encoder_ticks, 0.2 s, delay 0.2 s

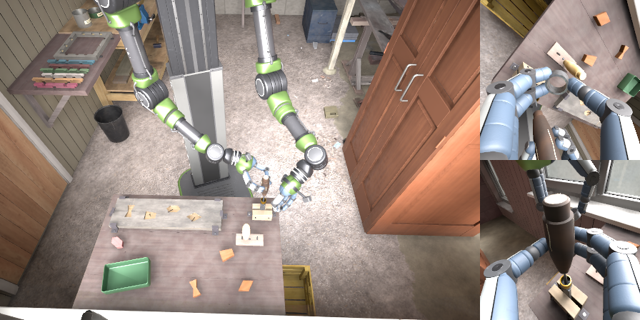R joints -36 -4 71 107 -29 -15, 504 119 243, 88 39 -26, 41 -91 0, 26, tips 0 -21 144, 12 22 146, -12 23 147. L joints 6 17 66 62 -75 90, 608 135 234, 12 -35 -93, 31 -88 37, 19, tips 0 17 144, 12 -19 146, -12 -20 147. Torso joints 842. Base. Camera 1036 -165 1150, -59 20 -78, 32 95 0
1634,2006,2860,3264,1714,1872,26,0,-21,144,12,22,146,-12,23,147,2120,2243,2798,2756,1190,3070,19,0,17,144,12,-19,146,-12,-20,147,842,0,0,2048

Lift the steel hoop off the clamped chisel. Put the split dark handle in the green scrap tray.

1634,2003,2867,3259,1716,1878,11,0,8,130,12,-5,135,-12,-5,135,2149,2341,2566,2848,1158,2872,4,0,-12,128,12,7,134,-12,7,135,841,0,0,2048
